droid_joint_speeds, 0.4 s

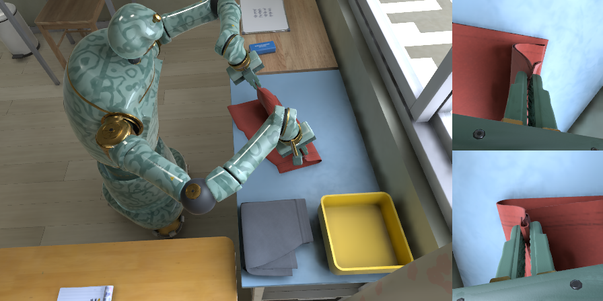R joints 114 41 -78 87 109 -98 -35, 708 -220 864, 39 12 -91, -85 -32 -41, 8. L joints 128 15 -83 102 129 -130 61, 570 35 913, 41 12 -91, 85 30 42, 4. Torso joints 101. Base. Camera 530 -755 1695, -6 55 -83, 100 2 -6

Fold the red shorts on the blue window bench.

[-0.10, 0.16, 0.02, 0.27, -0.17, 0.15, 0.03, 0.95, 0.00, -0.04, -0.16, 0.31, -0.12, 0.11, 0.33, 0.99, 0.001, 0.000, 0.000, 0.000]
